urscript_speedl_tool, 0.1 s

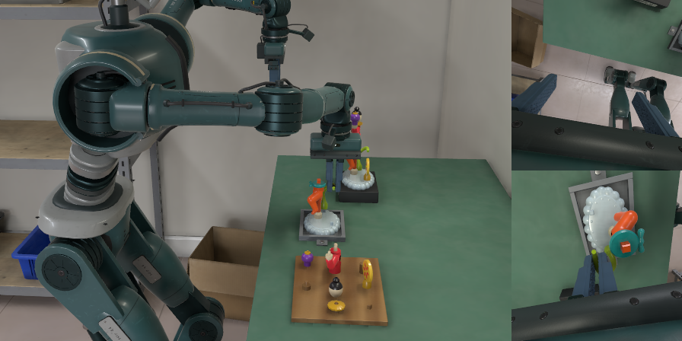R 171 611 1438, 0 100 0, -100 0 6, 7. L 44 451 1711, 0 100 0, -8 0 -100, 110. Base. Camera 702, 0 37 93, 100 1 0

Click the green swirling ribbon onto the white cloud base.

speedl(in_tool([-0.002, 0.001, 0.037, 0.00, 0.00, 0.00]), a=5) # right
rq_move(255) # right
speedl(in_tool([0.000, 0.000, 0.000, 0.00, 0.00, 0.00]), a=5) # left
rq_move(0) # left
set_base([0.000, 0.000, 0.00])
